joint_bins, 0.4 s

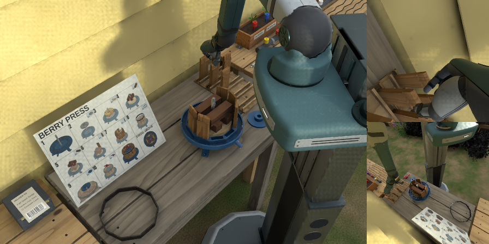R joints 79 78 89 -29 -41, 157 -573 156, -35 -26 -90, 67 -74 -5, 15, tips 15 26 124, 15 68 125, 6 44 74. Torso joints 986. Base. Camera 401 710 1153, -6 -68 -73, -100 9 -1

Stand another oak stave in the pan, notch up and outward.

130 132 125 123 135 39 128 128 128 128 128 128 128 128 128 128 128 128 128
